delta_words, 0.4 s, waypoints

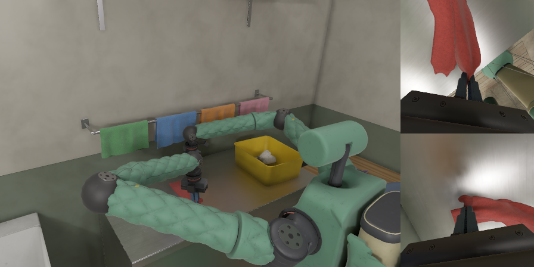R -18 831 1436, 6 100 4, 54 0 -84, 2. L 0 830 1123, 7 100 -3, 93 -8 -35, 5. Base. Camera 948, 1 40 92, 100 -3 0

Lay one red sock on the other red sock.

R left 48 down 57 near 2 tipaway 0 close 2 L left 51 down 53 near 6 tipnear 6 cw 2 tipright 15 open 2 B500500500
